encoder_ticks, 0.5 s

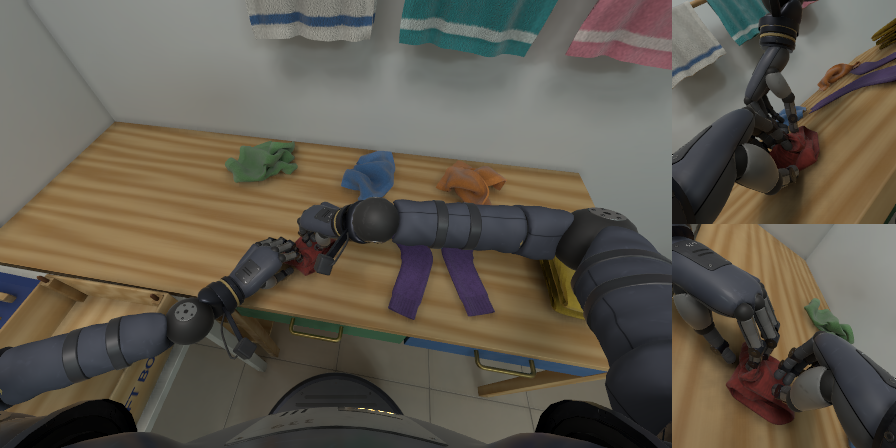R joints 63 29 -88 115 35 -54 43, 446 50 832, 8 10 -99, 62 78 13, 4, tips 15 37 125, 21 57 125, 4 56 125, -12 57 122, -28 59 109. L joints 14 61 -65 128 -51 -24 94, 403 95 816, 48 -42 -77, -59 50 -64, 20, tips 15 -29 125, 21 -64 125, 3 -64 125, -13 -65 122, -27 -67 109. Torso joints 656. Base. Head 0 54. Camera 123 0 1358, 58 0 -81, 0 -100 0
2762,2380,1050,3357,2448,1431,2539,4,15,37,125,21,57,125,4,56,125,-12,57,122,-28,59,109,2206,2741,1313,3501,1465,1776,3118,20,15,-29,125,21,-64,125,3,-64,125,-13,-65,122,-27,-67,109,656,0,0,2048,2049,2666

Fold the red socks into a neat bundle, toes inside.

2770,2364,1026,3330,2461,1435,2542,4,15,37,125,21,56,126,4,57,125,-12,58,122,-28,59,109,2209,2743,1312,3503,1470,1774,3115,19,15,-29,124,21,-64,125,3,-63,125,-13,-65,122,-28,-67,109,655,0,0,2048,2049,2666
